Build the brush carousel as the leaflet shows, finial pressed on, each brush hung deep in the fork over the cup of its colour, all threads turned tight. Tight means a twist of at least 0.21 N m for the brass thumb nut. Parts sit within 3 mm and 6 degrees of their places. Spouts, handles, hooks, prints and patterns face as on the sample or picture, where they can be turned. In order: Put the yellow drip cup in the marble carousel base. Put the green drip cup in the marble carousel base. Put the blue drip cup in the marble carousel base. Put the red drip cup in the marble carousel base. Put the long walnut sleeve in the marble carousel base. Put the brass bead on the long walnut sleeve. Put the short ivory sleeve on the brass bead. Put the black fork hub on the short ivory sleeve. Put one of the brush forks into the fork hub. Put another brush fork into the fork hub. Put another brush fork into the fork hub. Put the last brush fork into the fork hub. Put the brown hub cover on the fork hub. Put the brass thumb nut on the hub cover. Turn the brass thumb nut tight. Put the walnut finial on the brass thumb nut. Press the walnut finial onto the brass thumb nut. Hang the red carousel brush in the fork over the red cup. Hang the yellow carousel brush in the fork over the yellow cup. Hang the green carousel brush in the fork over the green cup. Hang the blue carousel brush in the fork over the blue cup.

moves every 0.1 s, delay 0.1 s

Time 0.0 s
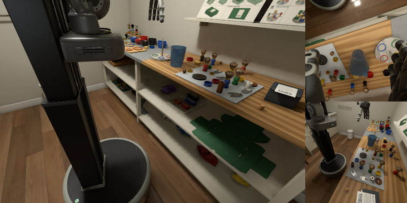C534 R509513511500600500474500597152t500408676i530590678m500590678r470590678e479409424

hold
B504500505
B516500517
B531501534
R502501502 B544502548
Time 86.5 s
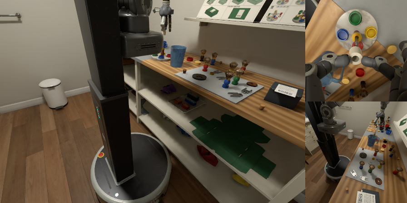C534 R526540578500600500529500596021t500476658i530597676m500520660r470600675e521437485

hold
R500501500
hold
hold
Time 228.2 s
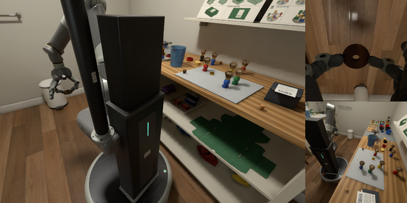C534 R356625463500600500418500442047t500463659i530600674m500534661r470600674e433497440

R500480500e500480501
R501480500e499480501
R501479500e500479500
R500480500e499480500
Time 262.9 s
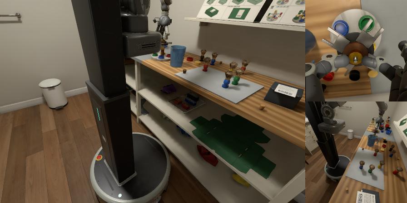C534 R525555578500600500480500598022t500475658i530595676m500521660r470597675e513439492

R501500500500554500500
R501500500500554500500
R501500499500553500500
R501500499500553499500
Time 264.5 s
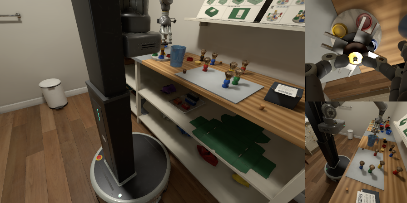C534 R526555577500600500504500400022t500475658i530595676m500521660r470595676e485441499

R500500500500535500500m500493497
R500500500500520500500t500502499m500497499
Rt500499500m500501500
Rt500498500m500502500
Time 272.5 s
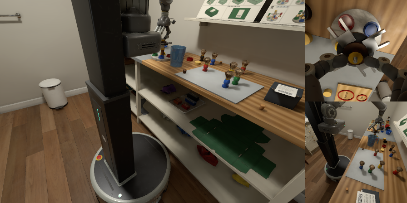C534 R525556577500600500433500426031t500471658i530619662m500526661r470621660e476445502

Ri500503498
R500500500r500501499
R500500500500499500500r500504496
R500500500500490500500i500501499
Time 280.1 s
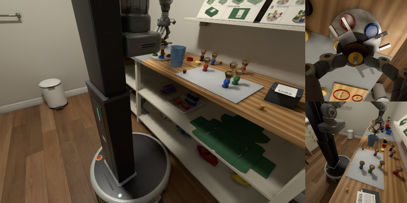C534 R526556577500600500451500413031t500471658i530619662m500526660r470619662e476446503

R501499500500445500500i500504497
R500499500500444500500
R500499500500444500500
R501500500500444500500
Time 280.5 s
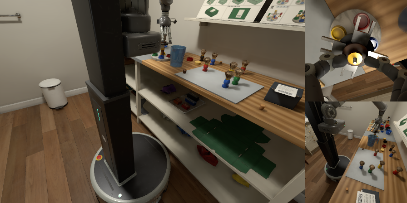C534 R526556577500600500534500406031t500471658i530624657m500526660r470624657e484441500

R501500501500444500500
R501500500500444501500i500501499
R500500500500444501500
R500499500500444500500
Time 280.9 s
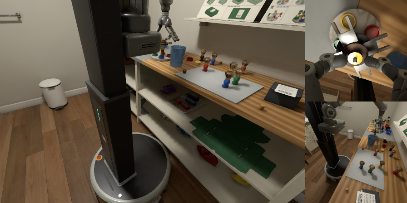C534 R526556577500600500594500465031t500471658i530624658m500526660r470625657e492439498

R500500500500445500500
R500500500500446500500i500502498
R500500501500447500500
R500500500500447500500
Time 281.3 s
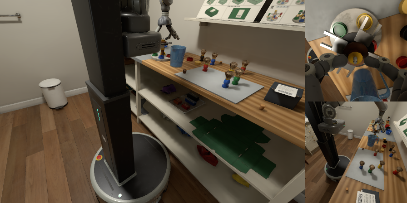C534 R526556578500600500592500538031t500471658i530623658m500526660r470625657e498438496

R500500500500447500500
R500500500500447501500
R500500500500447501500
R500500500500447500500t500501500i500502498m500499500
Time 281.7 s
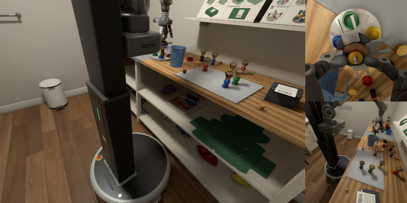C534 R526556578500600500525500597031t500471658i530623659m500526660r470625657e507439494

R499500500500446500500t500505500m500495500
R499500499500447500500
R500500499500452500500t500505500m500495500
R500500499500460500500m500495500
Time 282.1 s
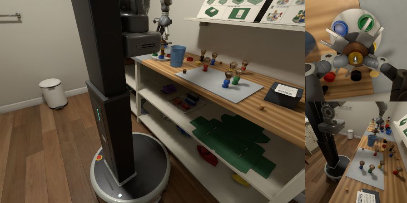C534 R526556578500600500447500585023t500475658i530622659m500522660r470625657e513439492

R500500500500472500500t500503500m500499500
R500500500t500499499m500499499
R500500500500498500500t500500499i500501499m500496498r500498502
Rt500502498i500498502m500493497r500493506
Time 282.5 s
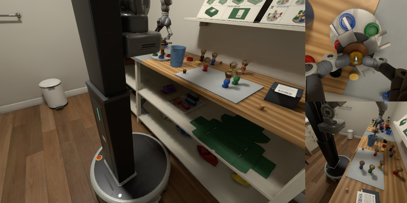C534 R526556578500600500422500562021t500476658i530622659m500521660r470625657e515440491

R500500499i500494505r500493506
Rt500504498i500493506m500492497r500492506
Rt500505498i500492506r500492506
R500500499500507500500i500496503m500490496r500492506
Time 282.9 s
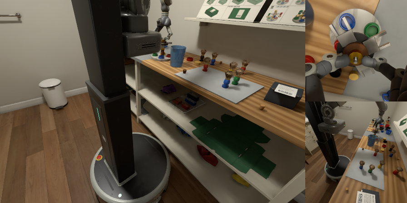C534 R525556578500600500422500562021t500476658i530615665m500520660r470616664e515440491

R500500499500520500500t500506497i500500499m500489495r500492505
R501500500500533500500t500506497i500501499m500488495r500496502
R501500500499545500500t500507497i500500499r500498501
R501500500500551500500i500496502m500487494
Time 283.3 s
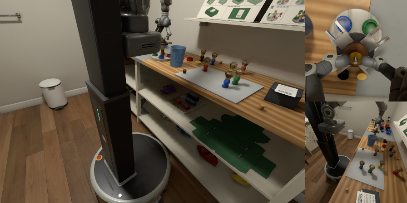C534 R525556578500600500450500587020t500476658i530613666m500520660r470608669e511439493

R501500500500552500500t500508496i500495503m500486493
R501500499500553500500
R501501499500554500500t500509495i500497502m500485492r500498501
R501500499500555500500
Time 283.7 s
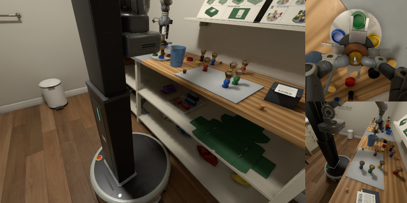C534 R526556578500600500529500596020t500476658i530608669m500520660r470608669e505438494

R501500499500555500500t500510495i500497502m500483492r500497502
R501500499500555499500
R501500499500555499500t500511494i500497502m500482490r500497502
R501501499500555500500
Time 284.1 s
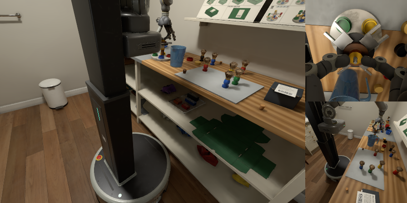C534 R526556578500600500591500542020t500476658i530605671m500520661r470606671e498438496

R501501499500555500500t500512493i500497501m500481489r500497501
R501501499500553500500
R500501499500548500500t500513493i500497501m500480489r500497501
R500501499500543500500i500498501m500479488r500498501
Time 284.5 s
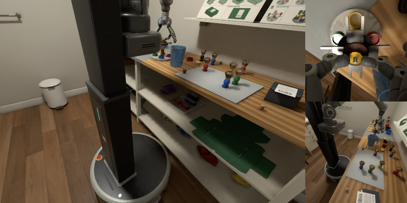C534 R526556577500600500592500462020t500476658i530602672m500519660r470602672e491439498

R500500499499537500500
R500500499499532500500t500515492i500497502m500478487r500497502
R500501500500528499500
R500500500500524499500t500515491i500497502m500476486r500497502
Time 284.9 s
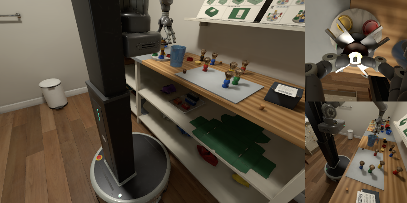C534 R526556577499600500563500422020t500476658i530600673m500519660r470600673e487441499

R500500500500520500500
R501501500500517500500t500516491i500497501m500476485r500497501
R501500500500514500500
R501500500500510500500
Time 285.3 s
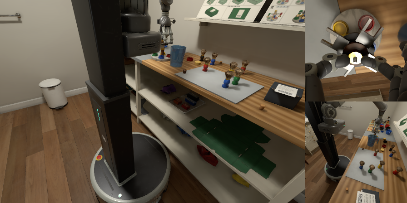C534 R526556577500600500533500406020t500476658i530596676m500519660r470596676e483442500

R501500500500505500500
hold
hold
Rt500510495m500484492
Rt500502499m500497499
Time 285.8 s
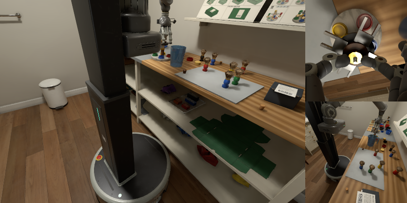C534 R526556577500600500527500404020t500476658i530595676m500519661r470595676e483442500

R501499500t500499500m500501500
Rt500497500m500503500
Rt500496500m500504500
R500499499t500495500i500508496m500507500r500508496
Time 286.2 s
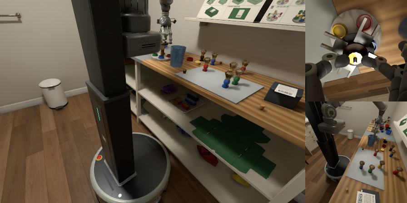C534 R526556577500600500526500404024t500474658i530595676m500522661r470595676e483442500

R499493499i500519490r500519490
R500486498t500501500i500520488m500501500r500520488
R504482489500499500500i500518488r500518488
R508482477500498500500t500502500i500512491r500512491
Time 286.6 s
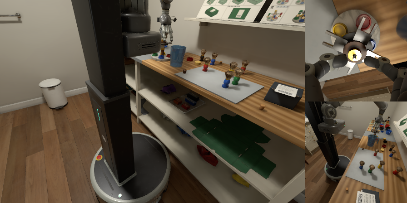C534 R527551575500600500527500404029t500472658i530616664m500525661r470616664e483438498

R513490462500497500500i500508493r500508493
R517500450499496500500
R520506443499495500500i500502498r500502498
R520506442499495500500i500503497r500503497
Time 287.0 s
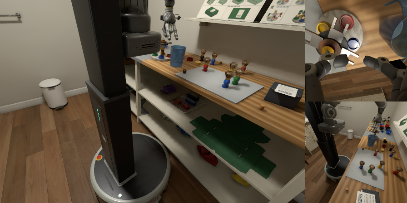C534 R534550555500600500533500406028t500473658i530620661m500525661r470620661e485427488

R520505441499495500500i500503497r500503497
R521505441499495500500i500505496r500505496
R521506441499494500500i500503497r500503497
R521506441499494500500
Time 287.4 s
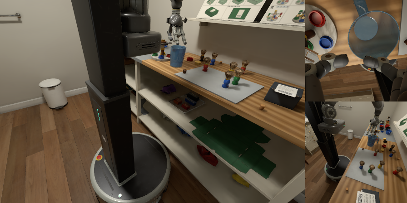C534 R544552529500600500541500409028t500473658i530621661m500525661r470621661e491418476

R520506441499495500500i500505496r500505496
R520506441500495500500i500503497r500505496
R521507441500495500500
R521510442499495500500i500505496r500503497
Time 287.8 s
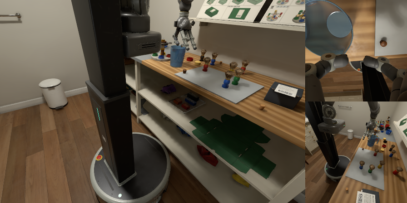C534 R553555503500600501548501412028t500473658i530619662m500525661r470623659e498413466

R518522448499496500500i500505496
R515534457499497500500
R510542472499498500500i500503497
R505544486
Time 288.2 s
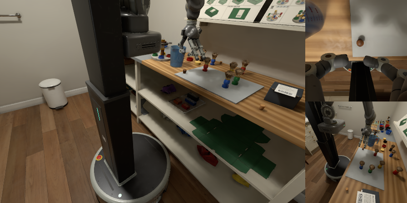C534 R560569485499600500553501415028t500473658i530624658m500525661r470624657e510416466

R502534494
R500521499
R500509500500500499500
hold
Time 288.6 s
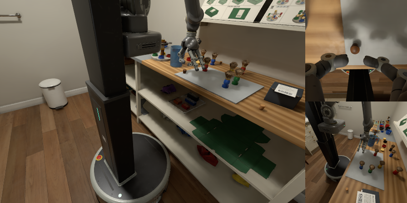C534 R561579483500600500553500415028t500473658i530624657m500524661r470624657e518422470

hold
hold
hold
R500505500
R499511501
